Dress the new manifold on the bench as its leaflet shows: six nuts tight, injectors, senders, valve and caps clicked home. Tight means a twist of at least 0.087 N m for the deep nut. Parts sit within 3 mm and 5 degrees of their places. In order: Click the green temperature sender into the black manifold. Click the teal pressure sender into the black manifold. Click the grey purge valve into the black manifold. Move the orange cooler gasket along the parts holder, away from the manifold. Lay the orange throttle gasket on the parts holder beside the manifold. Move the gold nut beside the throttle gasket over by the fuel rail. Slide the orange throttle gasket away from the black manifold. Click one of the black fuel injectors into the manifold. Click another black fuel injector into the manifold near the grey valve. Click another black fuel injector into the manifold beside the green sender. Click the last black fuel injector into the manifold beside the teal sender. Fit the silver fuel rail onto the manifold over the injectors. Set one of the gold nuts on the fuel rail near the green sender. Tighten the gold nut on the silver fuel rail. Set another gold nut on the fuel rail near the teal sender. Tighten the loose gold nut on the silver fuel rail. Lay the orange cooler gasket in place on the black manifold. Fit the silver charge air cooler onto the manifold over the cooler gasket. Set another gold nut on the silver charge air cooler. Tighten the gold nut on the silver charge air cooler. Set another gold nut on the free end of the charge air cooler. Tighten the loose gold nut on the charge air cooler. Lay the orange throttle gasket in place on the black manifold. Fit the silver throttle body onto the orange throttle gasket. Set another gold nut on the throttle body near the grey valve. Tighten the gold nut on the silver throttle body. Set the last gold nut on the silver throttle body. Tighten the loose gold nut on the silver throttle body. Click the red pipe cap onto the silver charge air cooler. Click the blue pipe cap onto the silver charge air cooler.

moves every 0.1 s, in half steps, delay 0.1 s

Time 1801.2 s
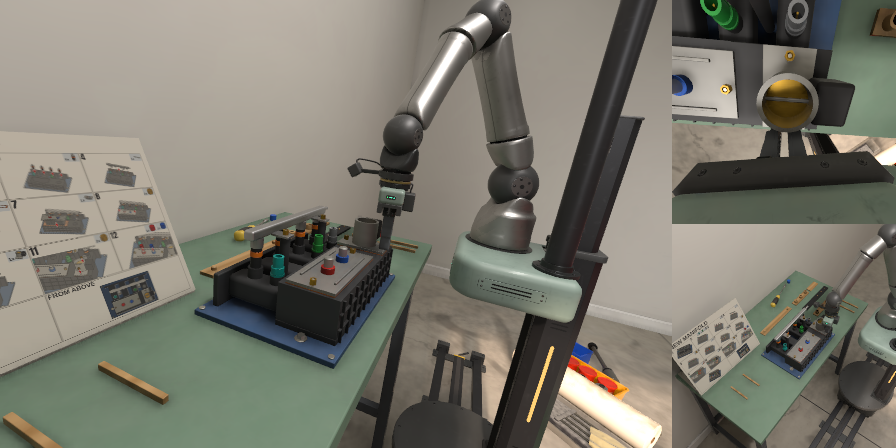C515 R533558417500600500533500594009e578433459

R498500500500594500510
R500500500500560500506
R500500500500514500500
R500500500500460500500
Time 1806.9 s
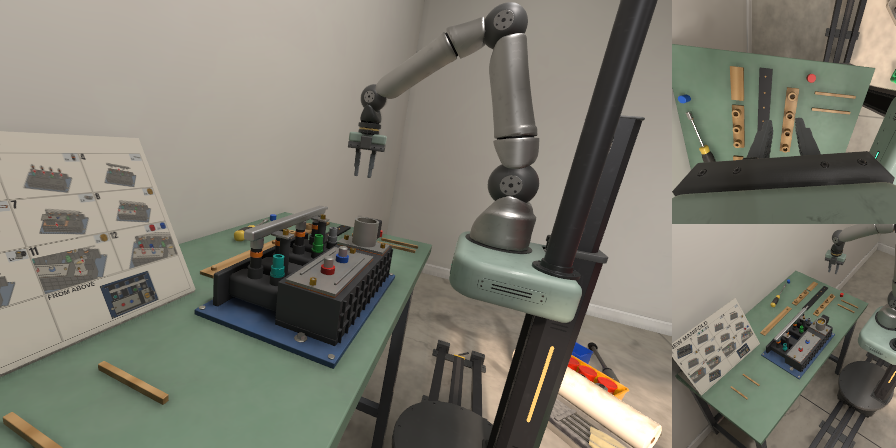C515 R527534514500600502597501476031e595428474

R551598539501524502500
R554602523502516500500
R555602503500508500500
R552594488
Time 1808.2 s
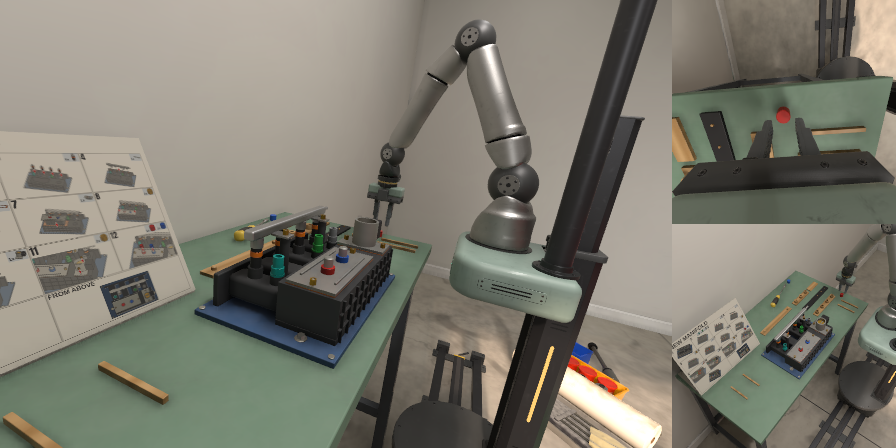C515 R546571518499600503592502461031e583434487

R498534501
R500534500498500500500
R500530500
R500524500
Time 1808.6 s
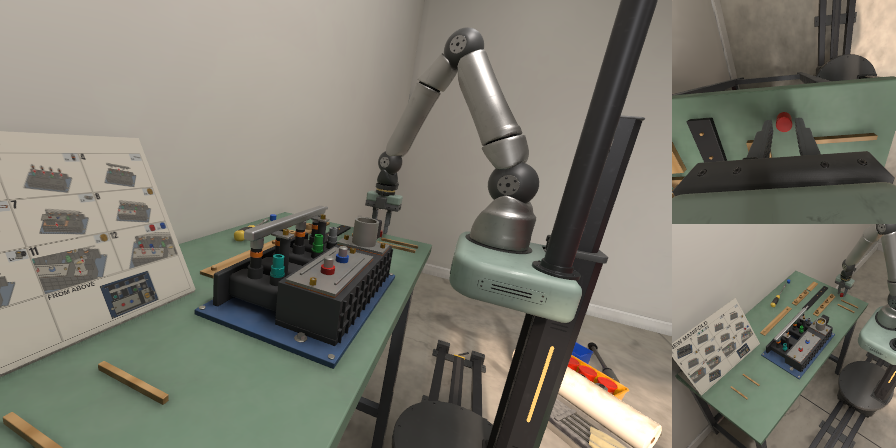C515 R546578518500600500592500461031e578438492

R500512498
hold
R500500500
R500500500500500500469
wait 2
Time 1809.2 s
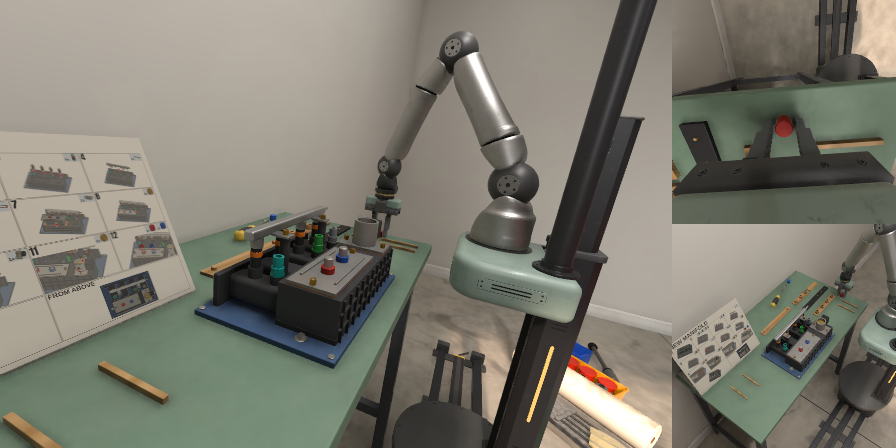C515 R546580518500600500592500461031e576440494

hold
hold
hold
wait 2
R490482506
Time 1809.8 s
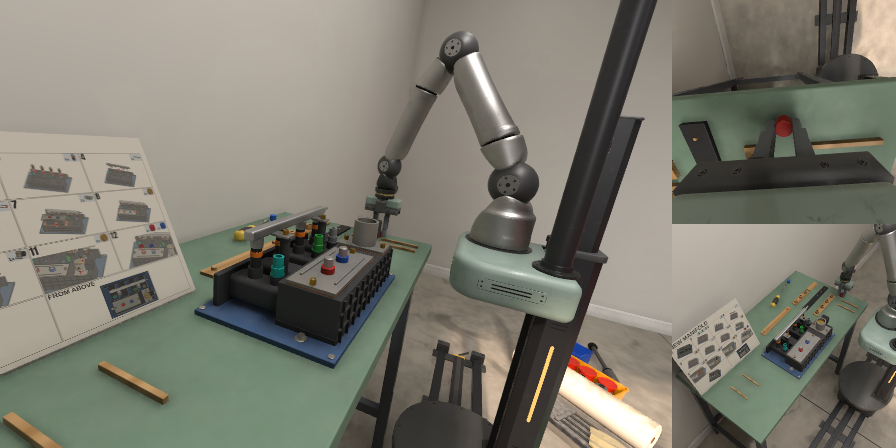C515 R546580518500600500592500461022e576440494

R477462511
R453442509
R430428500
R419424477e508484465
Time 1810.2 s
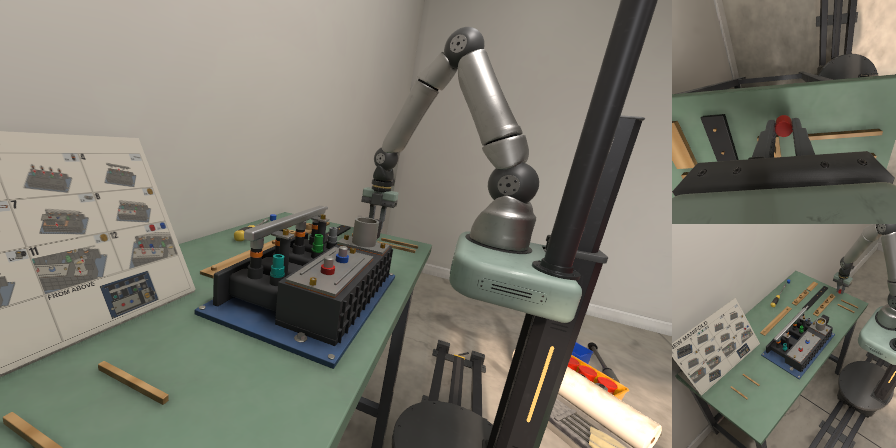C515 R541573520500600500592500460022e579437490

R421430451e507486463
R426440429
R429446416
R435454409
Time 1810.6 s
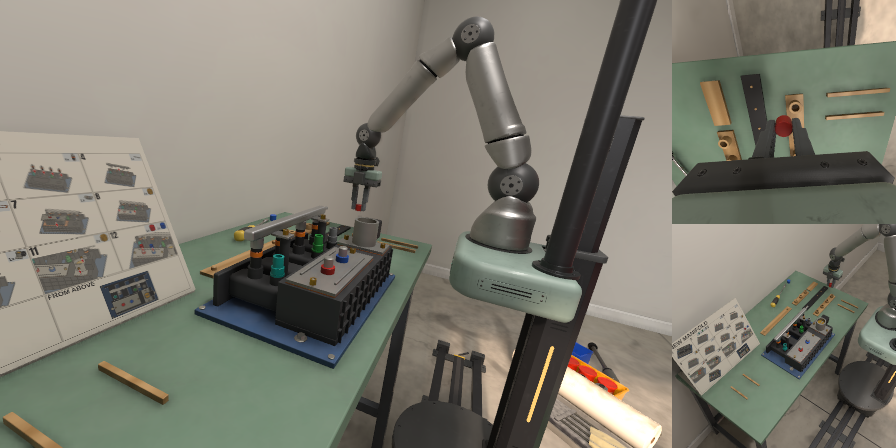C515 R523557510500600501592500461022e580434482

R440458404
R446462397
R451466394
R455470393
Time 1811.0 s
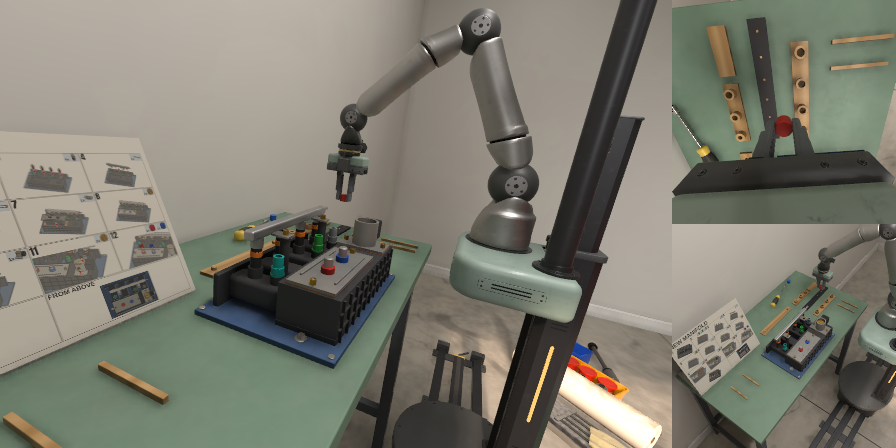C515 R510548489500600501592500461022e579433473

R460472390
R462474389
R465476387
R469478386
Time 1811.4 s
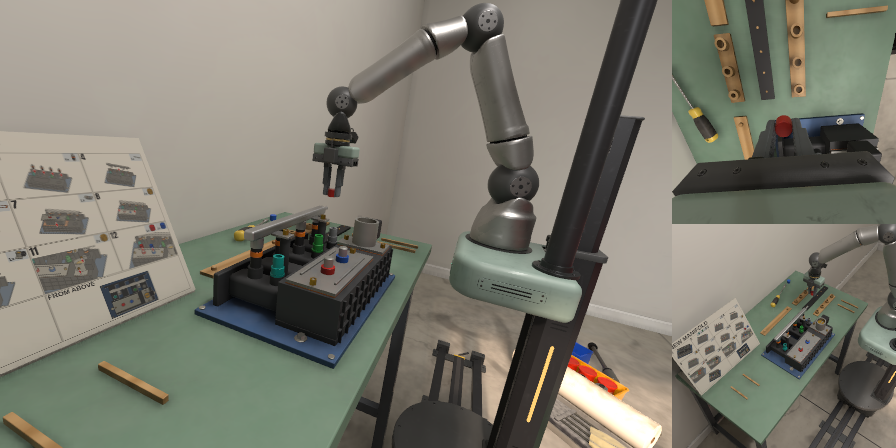C515 R501541465500600501592500461022e577433465

R474480383
R476482382
R478482382e474514469
R482484383
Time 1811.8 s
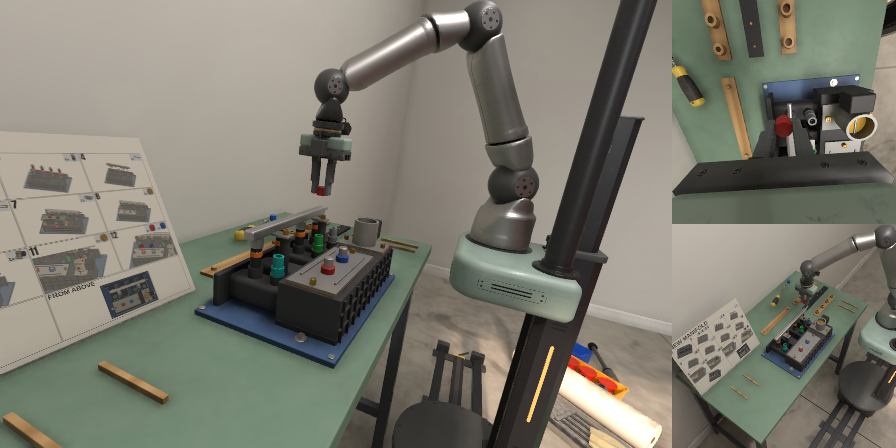C515 R495537439500600501592500461022e572435457

R485488381
R487490378
R489492378
R495498380
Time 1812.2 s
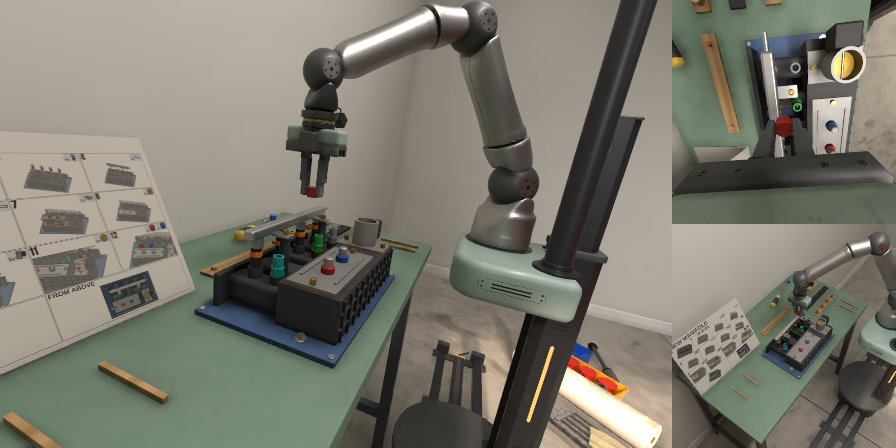C515 R491534413500600501592500461022e566440448

R499504381
R507514382
R519528392
R539550423
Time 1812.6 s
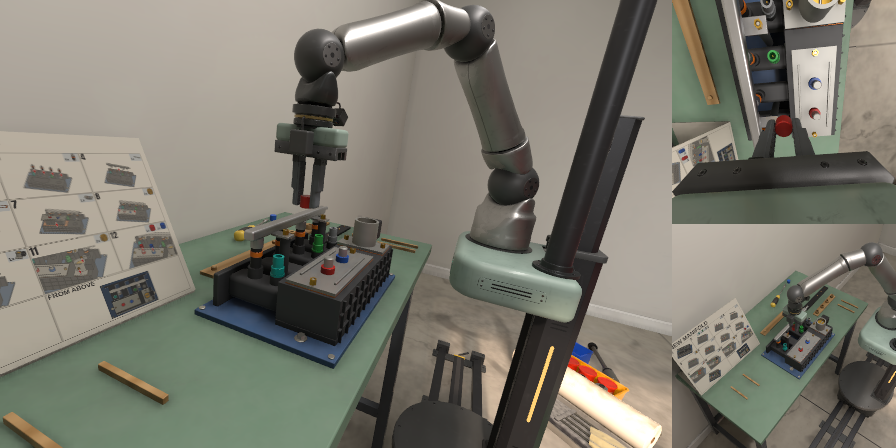C515 R491535386500600501592500461022e561447436

R551564458
R547556492
R535538510
R520520511
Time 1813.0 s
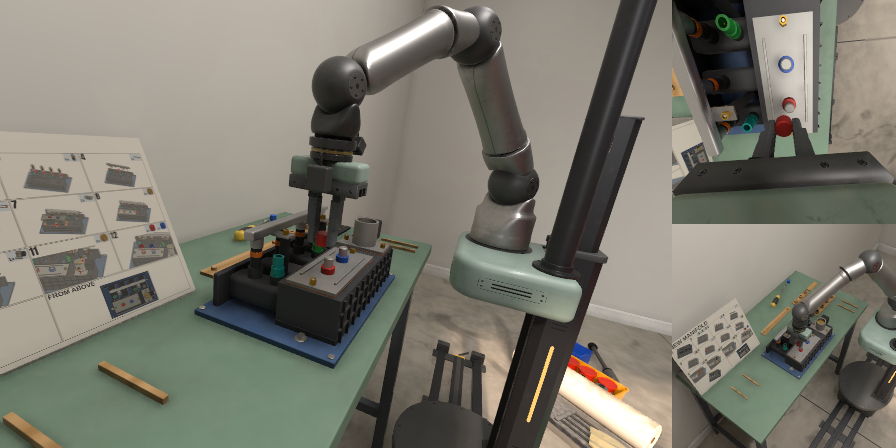C515 R501546375500600501592500461022e562449429

hold
hold
hold
R500508502
